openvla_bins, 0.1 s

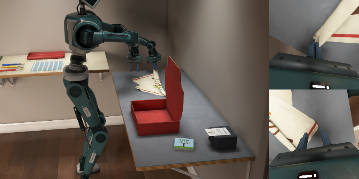R -2 -147 2786, -1 92 38, -99 -7 15, 42. L 172 -166 2956, 20 89 41, -90 33 -28, 2. Base. Camera 996, -1 -93 -38

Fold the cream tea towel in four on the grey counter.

127 133 130 128 128 128 99 128 128 128 128 128 128 3 128 128 128
